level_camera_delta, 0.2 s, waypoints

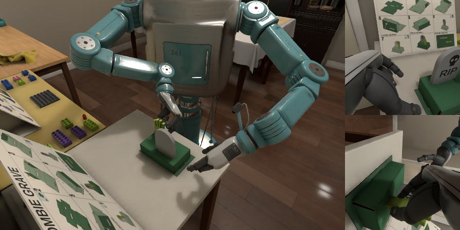R -44 503 532, -48 62 -62, 78 -1 -62, 9, tips 16 30 124, 16 64 125, 7 45 63. L 72 491 400, -52 74 42, 63 0 77, 44, tips 15 -6 124, 15 -87 125, 6 -44 74. Base. Camera 1337, -1 62 78, 100 1 0

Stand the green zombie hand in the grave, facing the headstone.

R501506501500500500491t501512497i502488496m500500500 L500500500500500500501t500500500i500500500m500500500 B500500500
